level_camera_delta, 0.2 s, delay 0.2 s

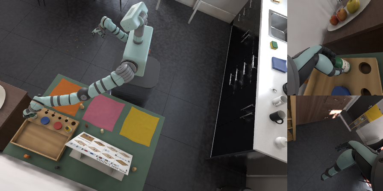R -172 1293 1155, 16 99 -3, -97 16 18, 81, tips 13 -10 103, 18 89 104, 3 90 105. L -558 1326 400, 1 100 -1, 92 0 40, 30, tips 12 -16 104, 17 -60 105, 3 -59 105. Base. Camera 2214, 17 89 42, 98 -19 0

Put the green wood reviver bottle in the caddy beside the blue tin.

R500500500500500500500 L500505500500500500485t501478494i500514497m501509497
